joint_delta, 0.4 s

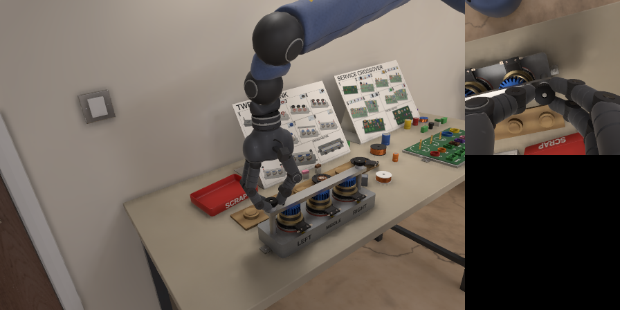R joints 118 5 -108 95 -72 27 117, 715 152 995, -1 0 -100, 46 89 -1, 16, tips 0 -20 175, 15 18 176, -15 19 176. Torso joints 581. Base. Camera 296 594 1382, 71 -58 -40, -66 -74 -11

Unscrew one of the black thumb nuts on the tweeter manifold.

R540484447503559534071485t500535480i500474488m500473488 B500500500
